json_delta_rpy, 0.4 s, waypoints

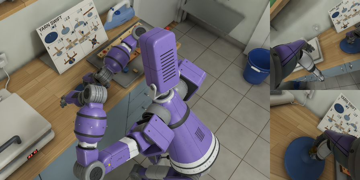R 518 8 67, 0 1 -100, 98 -21 0, 22, tips 15 27 124, 24 64 125, 6 64 125, -10 42 56. L 375 280 336, 0 0 -100, -100 0 0, 96, tips 15 12 123, 21 -106 124, 4 -106 125, -13 -107 122. Base. Camera -130 843 1465, 25 -55 -80, -86 -50 8

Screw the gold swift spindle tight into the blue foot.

{"right": {"position": {"x": -0.1, "y": -0.3, "z": 0.1}, "rotation": {"roll": -0.8, "pitch": 0.1, "yaw": -51.5}, "grip": 0.08, "thumb": {"thumb_x": 2.1, "thumb_y": 16.5, "thumb_z": -5.2}, "index": {"index_x": -1.6, "index_y": -8.4, "index_z": -2.6}, "middle": {"middle_x": -0.2, "middle_y": -9.7, "middle_z": -3.9}, "ring": {"ring_x": 0.0, "ring_y": -0.2, "ring_z": 0.1}}, "left": {"position": {"x": 0.1, "y": 0.0, "z": -0.1}}, "base": {"forward": -0.1, "left": -0.1, "turn_left": 0.0}}
